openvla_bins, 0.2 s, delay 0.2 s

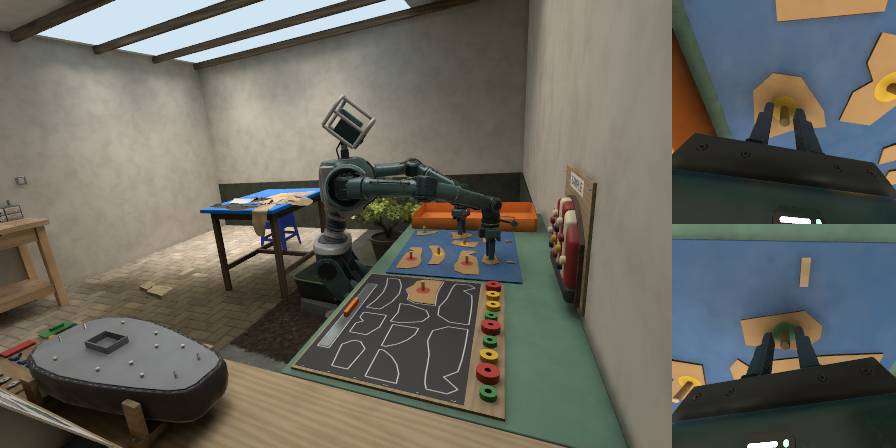R 622 124 1374, 10 96 25, -18 26 -95, 29. L 629 37 1706, 10 96 25, -64 25 -72, 29. Base. Camera 559, -10 -96 -25

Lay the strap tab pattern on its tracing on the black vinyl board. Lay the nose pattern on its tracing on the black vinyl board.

128 128 128 128 128 128 0 128 128 128 128 128 128 0 128 128 128
